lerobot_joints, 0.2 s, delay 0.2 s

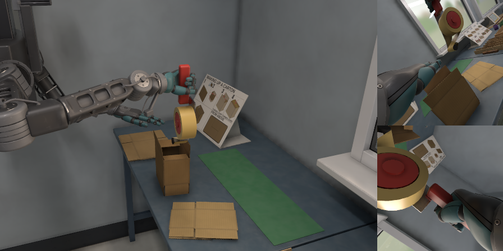R joints 111 90 -106 116 52 -12 -50, 616 -411 1297, 94 -32 -7, 32 95 -5, 0, tips 34 75 98, 19 39 78, 6 36 69, -9 29 71. L joints 23 0 -58 111 -14 -74 36, 456 -153 1030, 34 -17 -93, -84 40 -38, 30, tips 56 -104 75, 27 -144 97, 5 -153 102, -18 -142 102. Torso joints 427. Base. Camera 221 -1430 1652, 30 86 -41, 95 -32 1
{"right_j1.pos": 111.0, "right_j2.pos": 89.7, "right_j3.pos": -106.2, "right_j4.pos": 115.7, "right_j5.pos": 51.8, "right_j6.pos": -12.3, "right_j7.pos": -49.6, "right_grip.pos": 0, "right_thumb_x.pos": 34.3, "right_thumb_y.pos": 74.6, "right_thumb_z.pos": 98.3, "right_index_x.pos": 19.4, "right_index_y.pos": 38.9, "right_index_z.pos": 77.6, "right_middle_x.pos": 5.6, "right_middle_y.pos": 35.6, "right_middle_z.pos": 68.5, "right_ring_x.pos": -9.1, "right_ring_y.pos": 28.7, "right_ring_z.pos": 70.7, "left_j1.pos": 23.0, "left_j2.pos": -0.4, "left_j3.pos": -57.5, "left_j4.pos": 111.1, "left_j5.pos": -13.8, "left_j6.pos": -74.5, "left_j7.pos": 36.3, "left_grip.pos": 31, "left_thumb_x.pos": 55.7, "left_thumb_y.pos": -103.8, "left_thumb_z.pos": 74.5, "left_index_x.pos": 27.0, "left_index_y.pos": -143.6, "left_index_z.pos": 96.5, "left_middle_x.pos": 4.6, "left_middle_y.pos": -153.1, "left_middle_z.pos": 102.2, "left_ring_x.pos": -17.7, "left_ring_y.pos": -141.6, "left_ring_z.pos": 101.7, "t1.pos": 427.4, "forward.pos": 0.0, "left.pos": 0.0, "turn_left.pos": 0.0}

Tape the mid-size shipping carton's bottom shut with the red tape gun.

{"right_j1.pos": 106.6, "right_j2.pos": 89.7, "right_j3.pos": -107.9, "right_j4.pos": 115.8, "right_j5.pos": 26.9, "right_j6.pos": -8.9, "right_j7.pos": -26.9, "right_grip.pos": 0, "right_thumb_x.pos": 27.9, "right_thumb_y.pos": 90.7, "right_thumb_z.pos": 80.3, "right_index_x.pos": 18.5, "right_index_y.pos": 36.6, "right_index_z.pos": 70.8, "right_middle_x.pos": 5.5, "right_middle_y.pos": 38.3, "right_middle_z.pos": 67.0, "right_ring_x.pos": -9.0, "right_ring_y.pos": 26.9, "right_ring_z.pos": 69.2, "left_j1.pos": 22.0, "left_j2.pos": 0.1, "left_j3.pos": -58.1, "left_j4.pos": 110.2, "left_j5.pos": -14.9, "left_j6.pos": -72.8, "left_j7.pos": 37.2, "left_grip.pos": 31, "left_thumb_x.pos": 55.8, "left_thumb_y.pos": -104.1, "left_thumb_z.pos": 74.7, "left_index_x.pos": 27.0, "left_index_y.pos": -143.6, "left_index_z.pos": 96.6, "left_middle_x.pos": 4.6, "left_middle_y.pos": -153.1, "left_middle_z.pos": 102.2, "left_ring_x.pos": -18.1, "left_ring_y.pos": -144.7, "left_ring_z.pos": 97.7, "t1.pos": 427.6, "forward.pos": 0.0, "left.pos": 0.0, "turn_left.pos": 0.0}
